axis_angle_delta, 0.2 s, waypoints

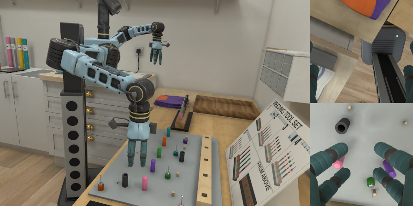R 162 -647 92, 0 1 -100, 20 98 1, 30, tips 18 -23 131, 19 23 131, -19 23 131, -19 -23 131. L 393 223 299, 0 0 -100, 0 -100 0, 112, tips 19 66 131, 19 -66 131, -19 -66 131, -19 66 131. Base. Camera 66 -1250 466, 22 93 -29, 98 -21 6

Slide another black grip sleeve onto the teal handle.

right position: -2.1 -2.5 -1.0; rotation: -0.91 0.31 -0.26 0.8; gripper: 3.1; thumb: 0.0 -0.1 0.0; index: 0.0 0.0 0.0; middle: 0.0 0.0 0.0; ring: 0.0 0.1 0.0
left position: 0.0 0.0 0.0; rotation: 1.00 0.06 -0.04 0.1
base: 0.0 0.0 0.0
